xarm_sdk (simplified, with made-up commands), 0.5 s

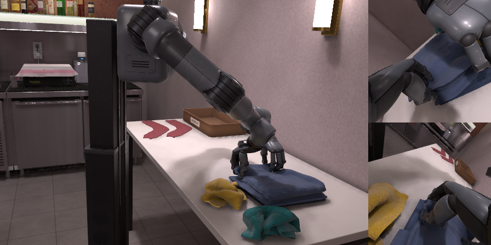R 405 51 856, 0 0 -100, -47 88 0, 25, tips 17 26 124, 25 67 124, 6 67 125, -14 68 121. L 532 122 858, 2 -3 -100, -49 87 -3, 27, tips 17 -24 124, 25 -68 124, 6 -67 124, -14 -67 121. Base. Camera 289 -1197 1367, -9 96 -25, 99 10 4
right.set_servo_cartesian([404.7, 51.0, 856.5, -179.9, -0.3, -152.0])
right.set_gripper_position(219)
right.move_thumb(17.2, 26.0, 123.8)
right.move_index(25.4, 67.2, 124.4)
right.move_middle(5.6, 67.2, 124.8)
right.move_ring(-14.5, 67.9, 120.8)
left.set_servo_cartesian([531.7, 122.4, 857.8, -178.1, 0.3, -150.3])
left.set_gripper_position(240)
left.move_thumb(16.7, -23.7, 123.7)
left.move_index(25.4, -67.6, 124.5)
left.move_middle(5.6, -67.1, 124.4)
left.move_ring(-14.4, -67.1, 121.2)
base.move(0.0, 0.0, 0.0)

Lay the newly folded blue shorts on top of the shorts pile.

right.set_servo_cartesian([395.4, 68.9, 855.4, -179.9, -0.2, -151.9])
right.set_gripper_position(232)
right.move_thumb(17.2, 25.0, 123.9)
right.move_index(25.0, 67.7, 124.4)
right.move_middle(5.6, 67.8, 124.8)
right.move_ring(-14.1, 68.6, 120.8)
left.set_servo_cartesian([521.3, 140.4, 855.5, -178.1, 0.3, -150.3])
left.set_gripper_position(230)
left.move_thumb(16.7, -25.3, 123.9)
left.move_index(25.5, -68.5, 124.4)
left.move_middle(5.6, -67.8, 124.4)
left.move_ring(-14.8, -68.2, 121.3)
